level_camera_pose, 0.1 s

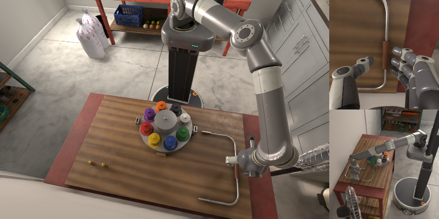R 346 756 125, 0 100 2, 98 0 -21, 45, tips 0 -39 176, 30 29 178, 0 29 178, -30 30 178. Base. Camera 834, -1 87 50, 100 2 0
R586689281500600502598500479045t500500500i500500500m500500500r500500500 B500500500

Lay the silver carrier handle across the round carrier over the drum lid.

R588690280500600500598500483040t500506499i500496499m500496500r500496500
